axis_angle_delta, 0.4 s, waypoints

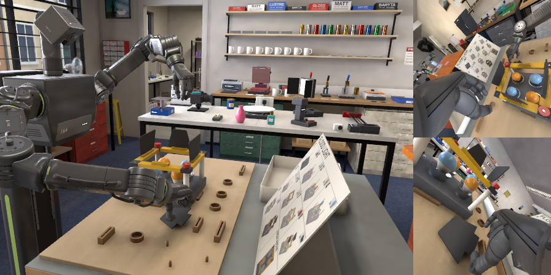R 610 -222 57, 18 31 -93, 31 88 35, 36, tips 12 6 94, 13 73 95, 5 37 63, -8 34 56, -18 33 50. L 502 97 329, 0 0 -100, -82 57 0, 19, tips 13 -24 105, 20 -55 105, 5 -55 105, -9 -34 55, -18 -33 49. Base. Camera 860 -964 476, -23 94 -26, 97 25 3

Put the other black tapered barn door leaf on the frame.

right position: 0.2 0.4 -1.1; rotation: -0.28 -0.96 0.06 0.4; gripper: 3.6; thumb: 0.0 0.0 0.0; index: 0.0 0.0 0.0; middle: 0.0 0.0 0.0; ring: 0.0 0.0 0.0; little: 0.0 0.0 0.0
left position: 0.0 0.0 0.0; rotation: -0.94 -0.32 -0.09 0.6; gripper: 2.0; thumb: 0.0 0.0 0.0; index: 0.0 0.0 0.1; middle: 0.0 0.0 0.0; little: 0.0 0.0 -0.1
base: 0.0 0.0 -0.1
